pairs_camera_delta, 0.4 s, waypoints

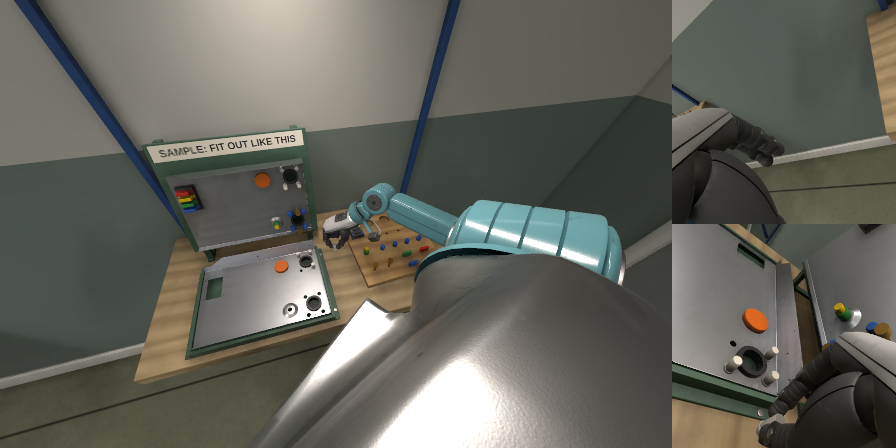R -2 65 699, -2 69 72, -98 -16 12, 0, tips 15 38 124, 17 59 125, 7 44 63. L -447 334 204, 0 70 72, 76 46 -45, 96, tips 15 12 123, 21 -106 124, 4 -106 125. Base. Head -50 46. Camera 633, 0 -69 -72

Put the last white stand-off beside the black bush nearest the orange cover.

R: position x=-87 y=+33 z=-28 rotation rx=+0.1 ry=-4.4 rz=-3.6 grip=+1 thumb thumb_x=+3 thumb_y=+14 thumb_z=-5 index index_x=+1 index_y=-13 index_z=-5 middle middle_x=+0 middle_y=+1 middle_z=-1 | L: position x=+0 y=+0 z=+0 rotation rx=+0.0 ry=+0.0 rz=+0.0 | base forward=+0 left=+0 turn_left=+0.0
